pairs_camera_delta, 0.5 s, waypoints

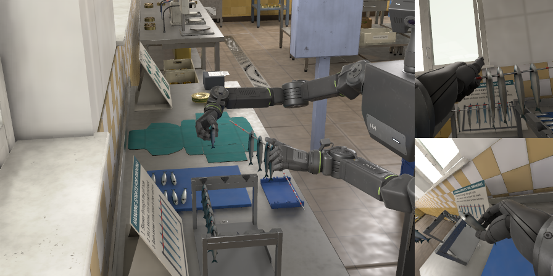R 15 -9 1727, 38 66 -65, -93 26 -27, 13, tips 12 27 104, 20 53 105, 5 52 105, -8 35 48, -18 35 43. L 160 62 1419, -74 29 61, 66 46 59, 0, tips 45 -84 65, 19 -39 47, 4 -37 45, -10 -35 39, -24 -37 42. Base. Camera 890, -2 -92 -39

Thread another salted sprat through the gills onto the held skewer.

R: position x=+40 y=-22 z=-71 rotation rx=-20.9 ry=-2.9 rz=-3.2 grip=-13 thumb thumb_x=+2 thumb_y=+13 thumb_z=-4 index index_x=-1 index_y=-6 index_z=-2 middle middle_x=-1 middle_y=-6 middle_z=-3 ring ring_x=+0 ring_y=+0 ring_z=+0 little little_x=+1 little_y=-1 little_z=+1 | L: position x=+0 y=+0 z=+0 rotation rx=+0.1 ry=+0.0 rz=+0.0 thumb thumb_x=+0 thumb_y=+0 thumb_z=+0 index index_x=+0 index_y=-2 index_z=-1 middle middle_x=+0 middle_y=-1 middle_z=+0 ring ring_x=+0 ring_y=-1 ring_z=-1 little little_x=+0 little_y=+0 little_z=+0 | base forward=+0 left=+0 turn_left=+0.0
